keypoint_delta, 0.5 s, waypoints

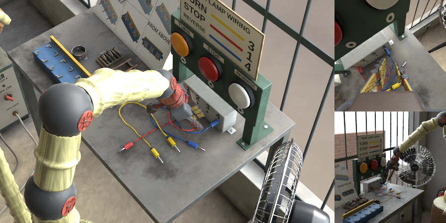R 86 1394 1025, 39 89 22, 18 16 -97, 29. Camera 2345, 0 80 61, 100 0 0

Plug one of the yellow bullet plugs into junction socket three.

R452502497538490477480508489
